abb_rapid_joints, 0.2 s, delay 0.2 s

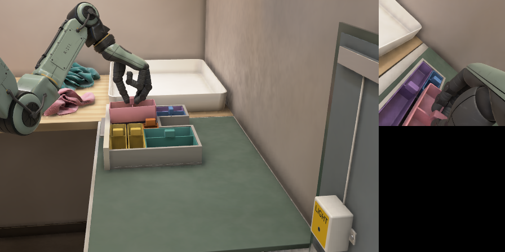R joints -60 26 101 -37 -106 41, 464 434 124, 2 -10 -99, 100 -1 2, 8, tips 19 39 148, 31 66 150, 8 66 150, -13 51 68. Torso joints 634. Base. Camera 437 -825 528, 14 92 -37, 99 -15 1
MoveAbsJ [-59.8,25.9,100.7,-36.9,-106.2,41.5], vmax, fine, tool0;
g_MoveTo 8.4;
Set_thumb [19.2,38.8,148.3];
Set_index [30.7,66.1,150.1];
Set_middle [7.6,66.5,149.6];
Set_ring [-13.3,50.9,67.6];
Set_torso [633.6];
Set_base [0.0,0.0,0.0];

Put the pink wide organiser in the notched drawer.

MoveAbsJ [-59.9,25.9,100.2,-36.3,-105.4,42.6], vmax, fine, tool0;
g_MoveTo 0.0;
Set_thumb [21.4,59.6,141.5];
Set_index [28.4,55.5,145.9];
Set_middle [7.0,55.8,144.5];
Set_ring [-13.3,50.9,67.5];
